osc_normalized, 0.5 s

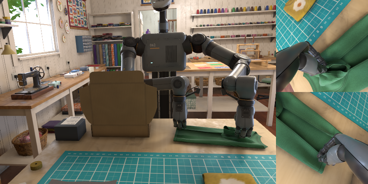R 480 96 33, -50 10 -86, 85 -16 -51, 0, tips 15 46 123, 24 52 125, 6 51 126, -13 48 121. L 598 326 48, -48 8 -87, -86 16 49, 0, tips 16 -37 125, 24 -51 125, 6 -49 126, -13 -47 121. Base. Camera 1509 7 470, -96 -13 -24, -12 99 -4

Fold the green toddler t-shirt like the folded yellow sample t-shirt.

[0.003, -0.002, -0.003, 0.000, 0.000, 0.000, 1.00, 0.006, 0.065, -0.026, -0.003, -0.035, -0.014, 0.000, -0.025, -0.012, -0.002, -0.014, 0.003, 0.005, 0.002, -0.013, 0.002, 0.010, 0.002, 1.00, 0.000, 0.000, 0.000, 0.000, 0.000, 0.000, 0.000, 0.000, 0.000, 0.000, 0.000, 0.000, 0.000, 0.000, 0.000]
